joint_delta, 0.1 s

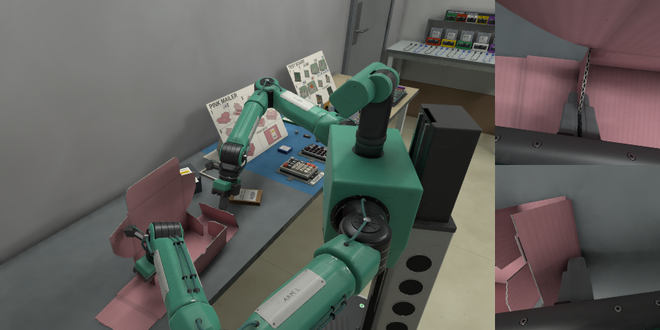R joints 103 40 -109 124 -93 55 -76, 475 -68 34, 12 35 -93, -30 -88 -37, 0. L joints 88 56 -92 114 72 -67 38, 607 236 34, 39 -16 -91, -39 -92 -1, 2. Torso joints 474. Base. Camera 215 869 812, 15 -84 -52, -98 -18 0

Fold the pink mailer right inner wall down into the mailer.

R506492508494515508498501 L489496492499484511498498 T499 B500500500
